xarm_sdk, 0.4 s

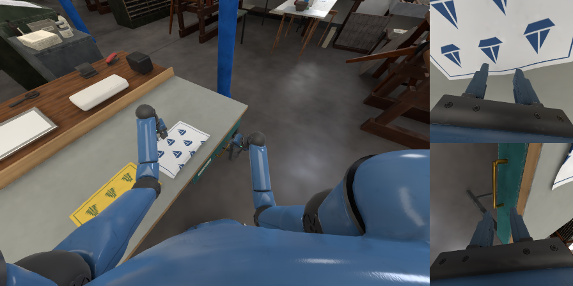R 551 -217 843, 52 25 -82, 43 75 50, 32. L 655 187 891, 20 0 -98, -33 94 -7, 46. Base. Head -11 55. Camera 101 -14 1542, 56 -11 -82, -20 -98 0
right.set_servo_cartesian([550.6, -216.6, 842.9, 148.5, 16.4, 140.3])
right.set_gripper_position(286)
left.set_servo_cartesian([654.9, 187.5, 891.4, -176.0, 11.1, -160.1])
left.set_gripper_position(416)
base.move(0.0, 0.0, 0.0)
head.move(-11.3, 55.1)

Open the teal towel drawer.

right.set_servo_cartesian([552.3, -215.4, 830.6, 143.4, 12.2, 138.4])
left.set_servo_cartesian([654.5, 187.6, 891.0, -176.0, 11.1, -160.1])
base.move(0.0, 0.1, 0.0)
